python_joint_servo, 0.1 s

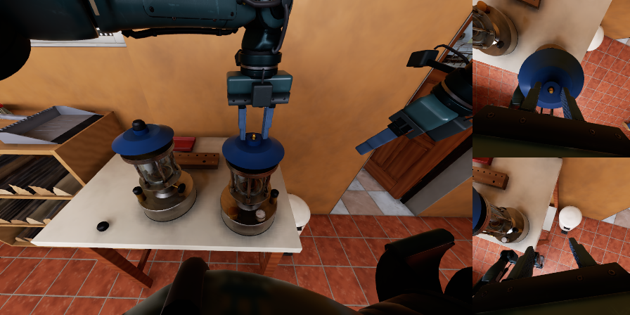R joints 123 99 -84 130 -76 99 19, 318 -379 292, 41 11 -91, 25 -97 0, 68. L joints 127 -11 -103 66 -49 89 64, 400 -129 305, 0 0 -100, -14 -99 0, 39. Torso joints 352. Base. Camera 112 -20 489, 74 -18 -64, -23 -97 0
right.servo_j([2.151, 1.730, -1.460, 2.268, -1.324, 1.731, 0.339])
right.gripper.move(0.068)
left.servo_j([2.218, -0.187, -1.792, 1.150, -0.853, 1.552, 1.112])
left.gripper.move(0.039)
torso.move(0.352)
base.move(0.000, 0.000, 0.000)

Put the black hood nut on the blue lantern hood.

right.servo_j([2.154, 1.726, -1.456, 2.266, -1.320, 1.735, 0.342])
left.servo_j([2.301, -0.139, -1.779, 1.223, -0.789, 1.564, 1.160])
torso.move(0.350)
